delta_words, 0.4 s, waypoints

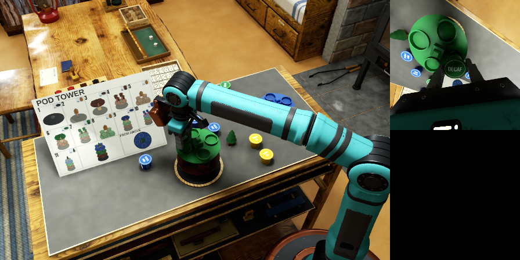R -58 899 756, 0 100 0, -44 0 -90, 50. Camera 1097, -2 75 66, 100 2 0

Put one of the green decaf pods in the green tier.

R down 17 tipaway 0 close 2
